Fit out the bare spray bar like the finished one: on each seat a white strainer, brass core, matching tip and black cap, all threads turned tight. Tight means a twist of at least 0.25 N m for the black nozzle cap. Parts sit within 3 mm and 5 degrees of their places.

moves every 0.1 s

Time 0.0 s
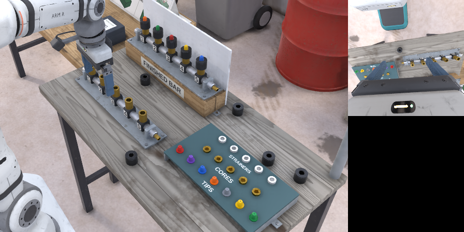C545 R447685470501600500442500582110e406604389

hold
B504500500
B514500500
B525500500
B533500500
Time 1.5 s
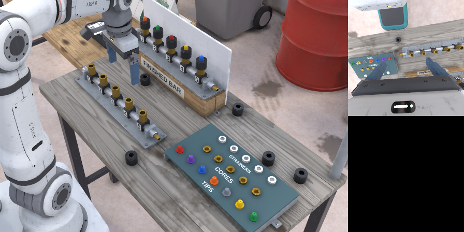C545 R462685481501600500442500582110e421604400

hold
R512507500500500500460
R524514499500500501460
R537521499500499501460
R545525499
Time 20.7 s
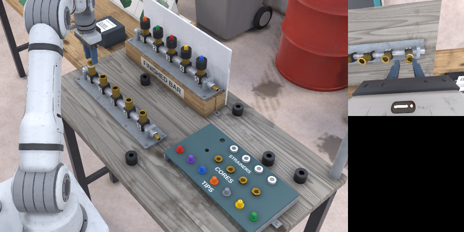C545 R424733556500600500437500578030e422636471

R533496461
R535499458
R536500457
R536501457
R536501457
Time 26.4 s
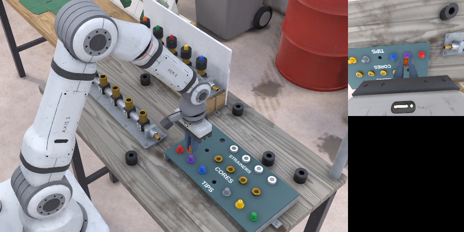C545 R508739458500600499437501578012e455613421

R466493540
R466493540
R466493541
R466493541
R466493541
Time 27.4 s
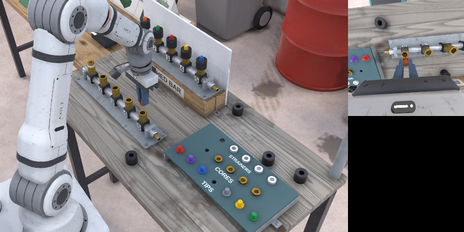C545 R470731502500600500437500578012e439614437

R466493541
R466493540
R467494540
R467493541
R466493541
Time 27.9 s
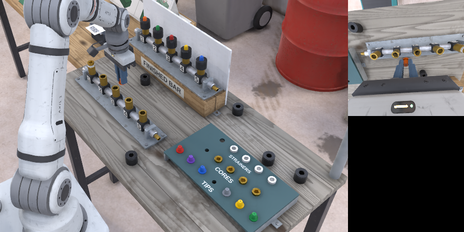C545 R452728524500600500437500578012e433619448

R466493540
R466493540
R466494541
R466494541
R467494540
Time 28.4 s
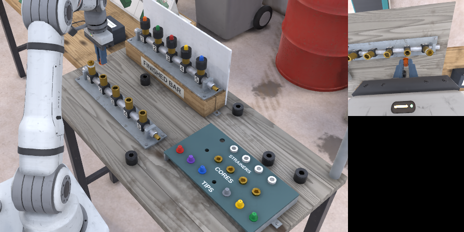C545 R433724546500600500437500578012e426628461

R468496538
R474501530
R482506521
R492504511
hold
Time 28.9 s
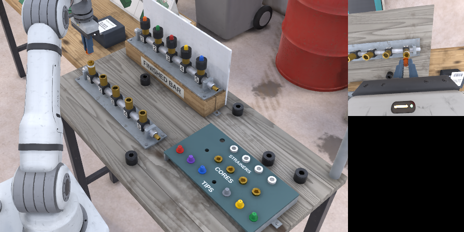C545 R421725560500600500437500578012e420637471

hold
R500500499
R500502500
R500510500
R500518499
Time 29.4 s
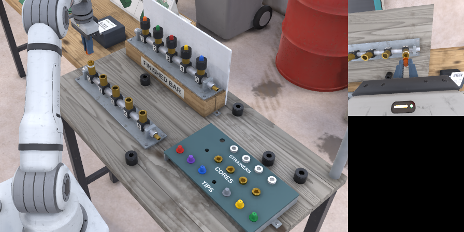C545 R421726560500600500437500578012e421638472

R500521499
R500519499
R500516500
R500511500
R500505500
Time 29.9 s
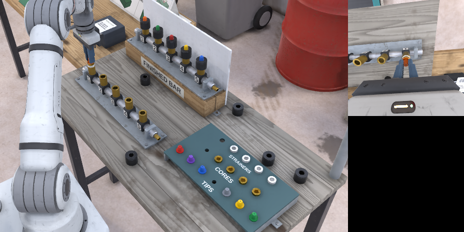C545 R421735560500600500437500578012e421640474

hold
hold
R500501500499500500511
R500500500
hold
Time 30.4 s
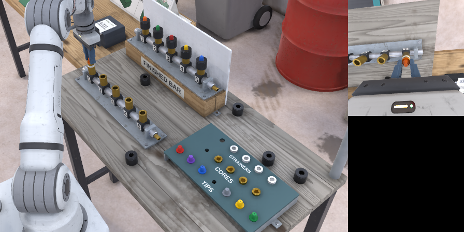C545 R421736560500600500437500578023e421641474

hold
hold
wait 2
R500488500
R502478500500500500529
R511477499
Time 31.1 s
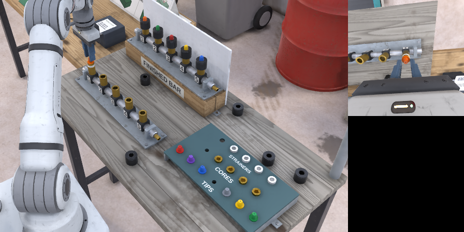C545 R421731560500600500437500578023e421639473

R523484500500499500500
R537496501500498500500
R546507501500498500500
R549514501500498500500
R548518501500498500500
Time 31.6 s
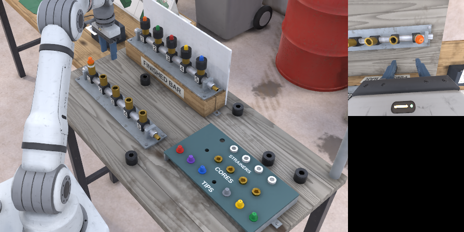C545 R441730561499600500435500576052e430640473

R547520501500498499500
R546522500500498499500
R543524500501498500500
R539526501501498500500
R528526501
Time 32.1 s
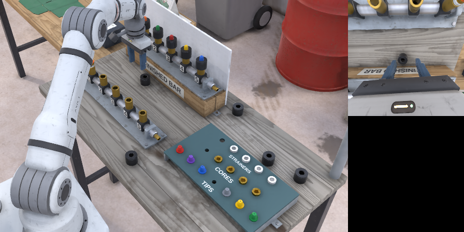C545 R465743561499600500432500573052e442649477

R515522500
R506512500
hold
R500500500
hold
R499501500
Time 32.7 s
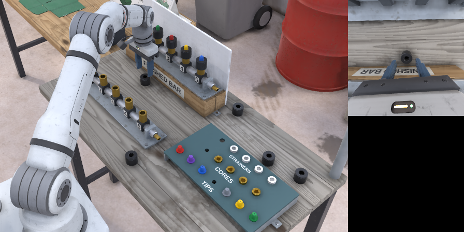C545 R470749561500600500432500573052e445653479

R499509501
R500518501
R500523501
R500523500
R500518500
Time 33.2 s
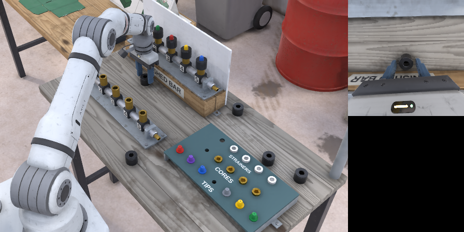C545 R469759562500600500432500573052e445658482

R500513500
R500506500
hold
R500500500
R500500500500500500460
R500500500500500500460
R500500500500500500460
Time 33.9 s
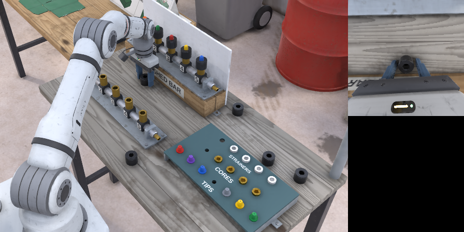C545 R469762562500600500432500573052e446659482

hold
R500500500500500500460
R500500500500500500490
R499500500500500500490
R499500499500500500490
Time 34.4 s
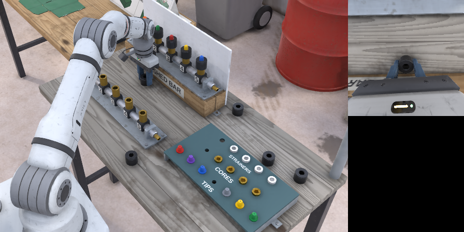C545 R469762562500600500432500573037e446660483

hold
R500500500
hold
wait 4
R499487500500496500500
R497475500500490500500
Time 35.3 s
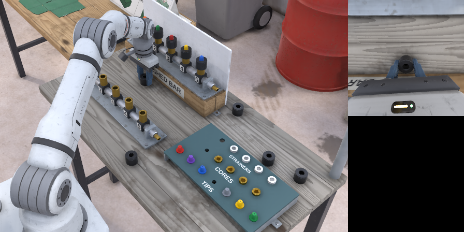C545 R469760562500600500430500571037e446658482

R491469499500475500500
R486470499500460500500
R485474500500453500500
R485479499500452500500
R484483499500451500500
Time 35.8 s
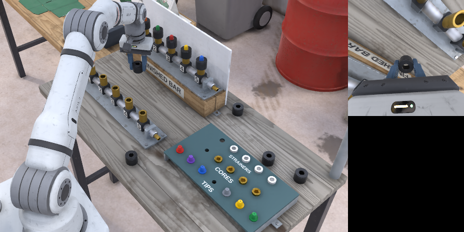C545 R463745561500600500400500509037e441650478

R483484500500451500500
R483484500500451500500
R482485500500451500500
R482485499500452500500
R481486499500452500500
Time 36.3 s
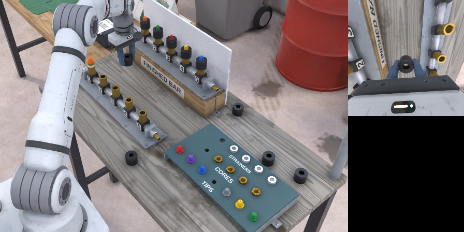C545 R453737561500600500432500426037e436645476

R480487499500451500500
R480488499500451500500
R480488500500451501500
R480487500500451501500
R480488499500451500500
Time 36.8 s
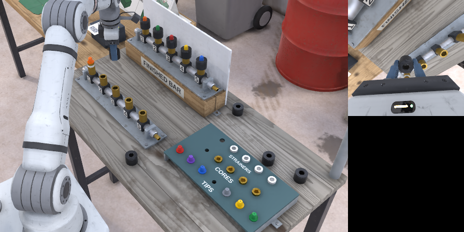C545 R442730561500600500518500402037e430641474

R480488499500451500500
R480488500500451500500
R478489500500452501500
R472489499500454501500
R468490499501458501500
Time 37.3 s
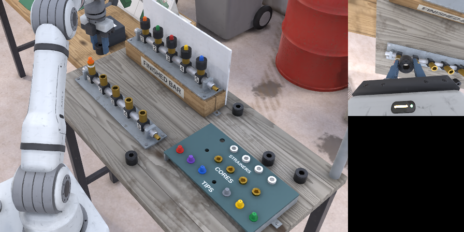C545 R430724561500600500589500454037e424638472

R473498499501473500500
R481506499500489500500
R491507500
R497503500
hold
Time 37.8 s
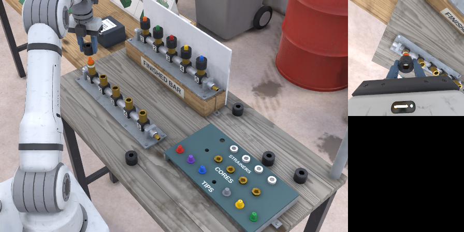C545 R421725560500600500597500477037e420637472

hold
R500507500
R500514499
R500518500
R500518500
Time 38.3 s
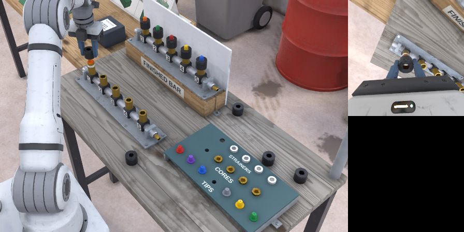C545 R421730560500600500597500477037e421639473

R500519499
R500518500
R500517500
R500515500
R500509500
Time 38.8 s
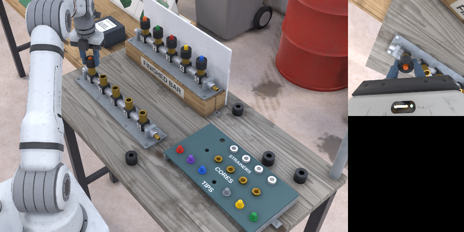C545 R421739560500600500597500477037e421642475

hold
hold
R501501500500523500500
R501501500500546500500
R501501500500555500500
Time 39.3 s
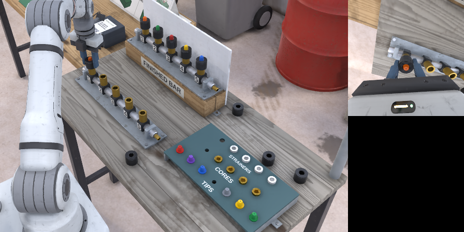C545 R421740560500600500585500447036e420642475

R501501500500556500500
R501501500500556500500
R501501500499556500500
R501501500499556500500
R500501500500557500500
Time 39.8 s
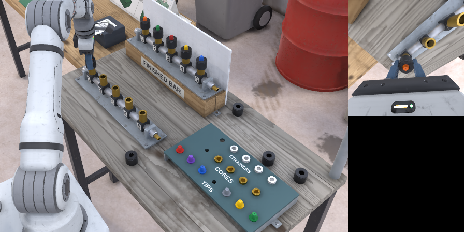C545 R421740560500600500497500400036e420642475

R500501500499557500500
R500501500499556500500
R500501500499556500500
R500501500499556500500
R500501500499556500500
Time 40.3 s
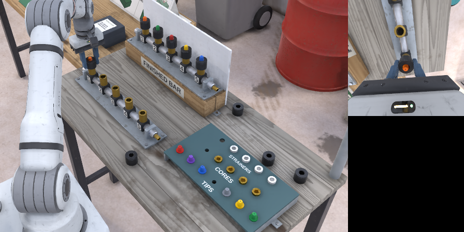C545 R421740560500600501412500453036e420642475

R500501500499556500500
R500501500499556500500
R500501500499556500500
R500501500500556500500
R500501500500556500500
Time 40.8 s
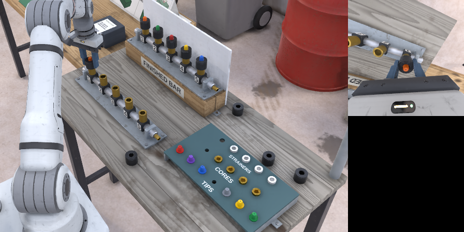C545 R421740560501600500415500552036e420642475

R500501500500556501500
R500501500500556500500
R500501501500556500500
R500501501500556500500
R500501501500555500500
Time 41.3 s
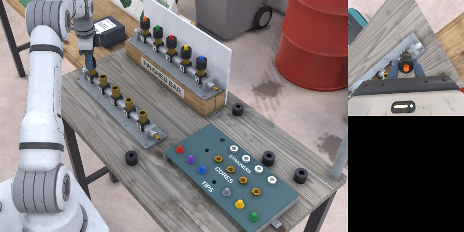C545 R421740560500600500503500600036e420642475

R500501501500555500500
R500501501500556500500
R501501501500556500500
R501501501500556500500
R501501500500552500500
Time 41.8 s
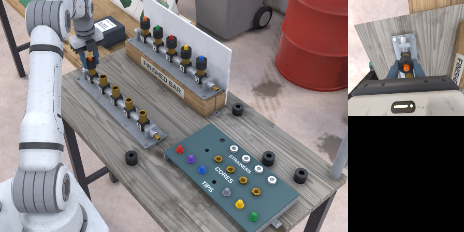C545 R421740560500600500588500548036e420642475

R501501500500533500500
hold
R501501500500502500500
hold
R501501500500500500511
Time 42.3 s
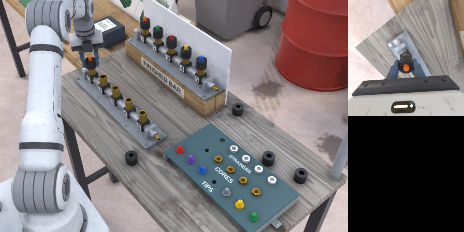C545 R421740560500600500598500521036e420642475

hold
hold
hold
R500499500500496500500
R499499500500477500500
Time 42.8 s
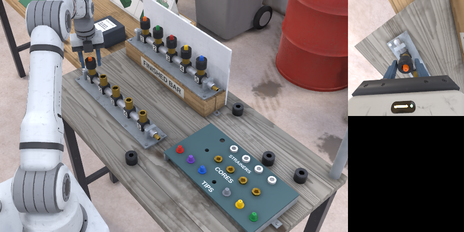C545 R421741560500600500596500527047e420642476

R500500500500456500500
R500500500500446500500
R500499500500445501500
R500499500500445501500
R500500500500445500500
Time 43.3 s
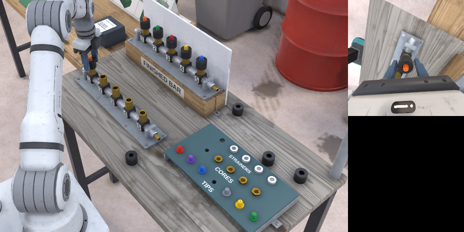C545 R421741560500600500529500596047e421642476

R500500500500444500500
R499500500500444500500
R500500500500445500500
R500500499500445500500
R500500500500445501500
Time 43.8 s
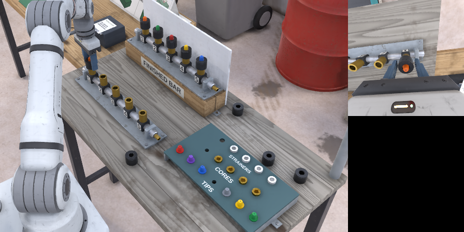C545 R421741560500600500432500573047e420642476

R500499500500444501500
R500499500500444500500
R500500499500445500500
R500500500500445500500
R500500500500445500500
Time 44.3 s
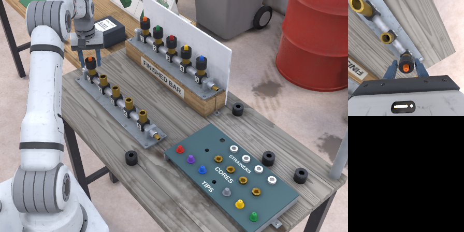C545 R421741560500600500402500478047e420642476

R500500500501444500500
R500500499501444500500
R500499500500445500500
R500499500500445500500
R500500500500445500500
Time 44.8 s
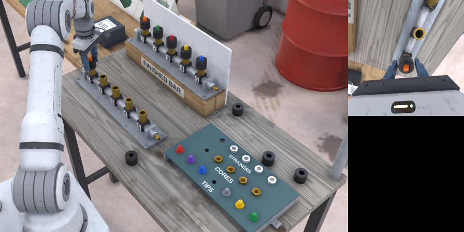C545 R421741560500600500470500405047e420642475

R500500500500445500500
R500500500500444500500
R500500500500444500500
R500500500500445501500
R500500500500445501500
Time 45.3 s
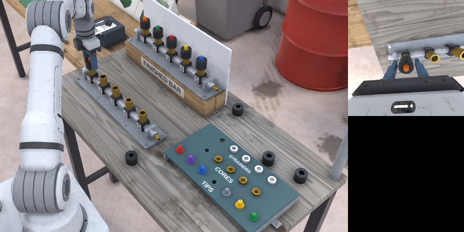C545 R421741560500600500567500426047e420642476

R500500500500444500500
R500499499501448500500
R499499499501468500500
R500500500500489500500
hold
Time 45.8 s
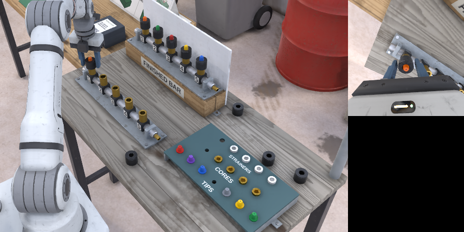C545 R421741560500600500597500477047e420642475

R500500500500500500460
R500499499500500500460
R500499500500500500460
R500500500500500500462
R500500500500504500500
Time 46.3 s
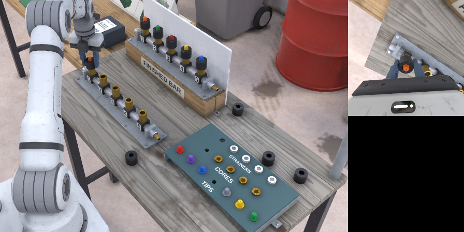C545 R421741560500600500597500477037e420642475

R500500500500524500500
R500500500500544500500
R500500500500553500500
R500500500500555500500
R500500500500556500500
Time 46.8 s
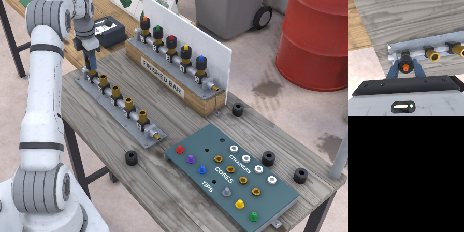C545 R421741560500600500546500411037e420642475

R501500500500556500500
R501500500499555500500
R501500500499555500500
R501500500499556500500
R501500500499556500500
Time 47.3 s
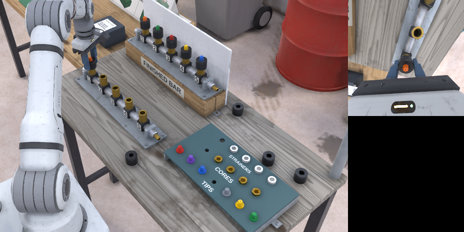C545 R421741560500600501447500415037e420642475

R501500500499555500500
R500500500499555500500
R500500500499556500500
R500500500499556500500
R500500500499555500500
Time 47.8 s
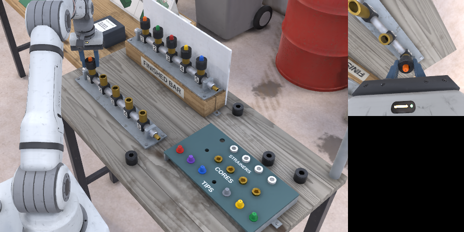C545 R421741560500600500400500503037e420642475

R500500500499555500500
R500500500499556500500
R500500500500556500500
R500500500500556500500
R500500500500555500500
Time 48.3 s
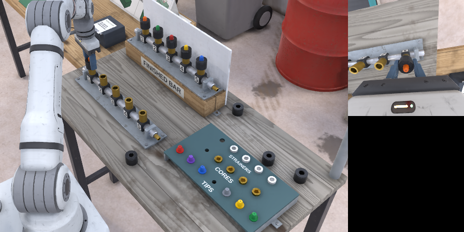C545 R421741560500600500453500588037e420642476

R500500500500555500500
R500500500500556500500
R500500500500556500500
R500500500500555500500
R500500500500555500500
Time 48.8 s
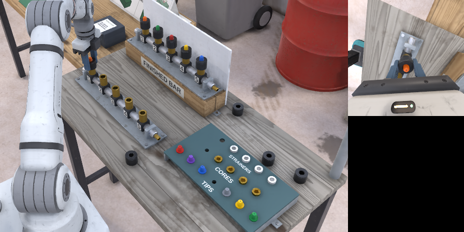C545 R421741560500600500552500585037e420642475

R500500500499556500500
R500500500499556500500
R500500500499552500500
R500500500500532500500
R500500500500511500500
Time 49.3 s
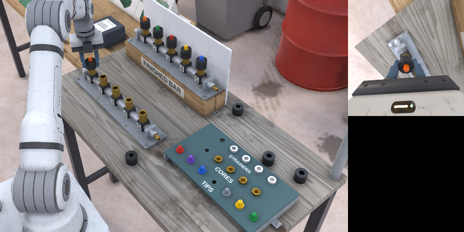C545 R421741560500600500598500522037e420642475

hold
hold
R500500500500500500510
hold
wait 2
R500500500500496500500
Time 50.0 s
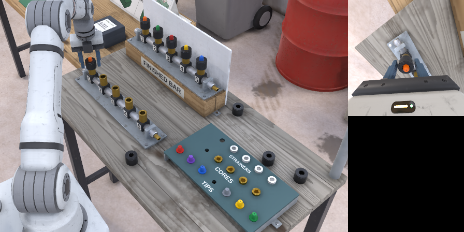C545 R421741560500600500598500521047e420642475

R500500500500477500500
R500500500500456500500
R500500500500447500500
R500499500500445500500
R500499500500444501500
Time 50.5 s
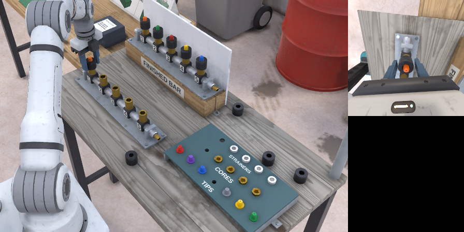C545 R421741560500600500557500582047e420642476

R500500500500444501500
R500500500500445500500
R500500500500445500500
R500500500500445500500
R500500499500445500500
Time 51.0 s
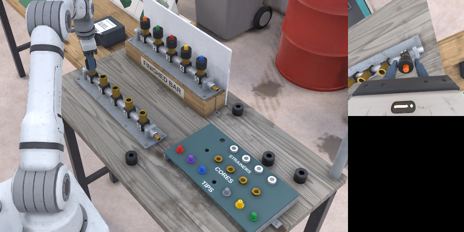C545 R421741560500600500458500591047e420642476

R500500499500444500500
R500499500500444500500
R500499500500445500500
R500500500500445500500
R500500500500445500500
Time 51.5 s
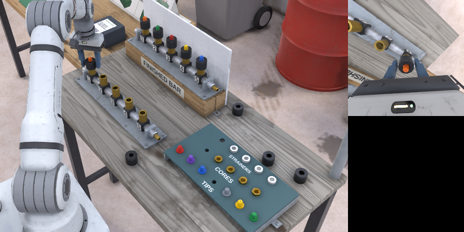C545 R421741560500600500400500509047e420642476

R500500500500444501500
R500500500500444501500
R500500500500445500500
R500500500501445500500
R500500499501445500500
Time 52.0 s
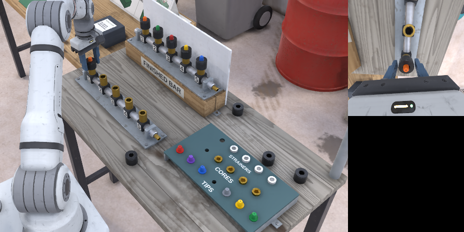C545 R421741560500600500442500419047e420642476

R500499499500445500500
R500499500500444500500
R500500501500444500500
R500500500500445500500
R500500500500445500500
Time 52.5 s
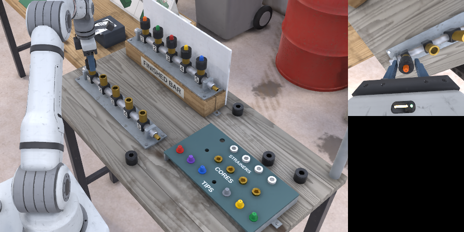C545 R421741560500600500541500409047e420643476

R500500500501444500500
R500500500501444501500
R500499499500449501500
R500499500500468500500
hold
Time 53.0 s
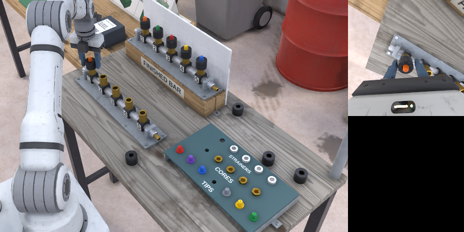C545 R421741560500600500597500476047e420642476

hold
R500500500500500500460
R500500500500500500460
R500500500500500500460
hold
R500500499500500500462
